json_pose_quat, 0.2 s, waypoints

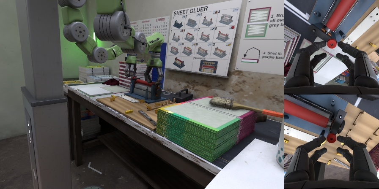R 502 11 1000, -5 -2 -100, 42 -91 0, 28, tips 18 -23 146, 18 22 146, -18 22 146, -18 -22 146. L 504 257 1000, -3 4 -100, -81 -59 0, 29, tips 19 23 147, 18 -22 147, -18 -22 146, -18 22 146. Base. Camera -251 -766 1185, 63 74 -25, 77 -64 5
{"right": {"position": [0.502, 0.011, 1.000], "rotation": [0.006, 0.977, 0.213, -0.025], "gripper": 0.028, "thumb": [0.018, -0.023, 0.146], "index": [0.018, 0.022, 0.146], "middle": [-0.018, 0.022, 0.146], "ring": [-0.018, -0.022, 0.146]}, "left": {"position": [0.504, 0.257, 1.000], "rotation": [0.011, -0.891, 0.453, 0.022], "gripper": 0.029, "thumb": [0.019, 0.023, 0.147], "index": [0.018, -0.022, 0.147], "middle": [-0.018, -0.022, 0.146], "ring": [-0.018, 0.022, 0.146]}, "base": [0.000, 0.000, 0.000]}

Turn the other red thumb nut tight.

{"right": {"rotation": [0.006, 0.977, 0.211, -0.024], "thumb": [0.018, -0.022, 0.146], "middle": [-0.018, 0.021, 0.146], "ring": [-0.018, -0.021, 0.146]}, "left": {"rotation": [0.015, -0.891, 0.452, 0.025], "gripper": 0.028, "thumb": [0.019, 0.023, 0.146], "ring": [-0.018, 0.021, 0.146]}}
